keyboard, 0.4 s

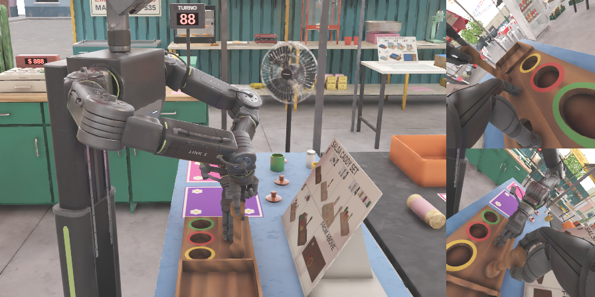R 37 506 1099, 0 100 -2, 18 2 98, 29, tips 10 18 104, 20 60 105, 5 59 104, -9 34 54, -18 33 49. L 13 628 1224, 1 100 -3, -2 3 100, 81, tips 14 8 103, 20 -89 104, 6 -90 105, -9 -34 55, -18 -33 50. Base. Camera 670, 0 31 95, 100 0 0

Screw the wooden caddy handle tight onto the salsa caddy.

R> a1 w1 e39 x15 thumb 0 -9 4 index 1 2 2 middle 0 3 2 ring 0 0 -1 little 0 0 -2 L> f1
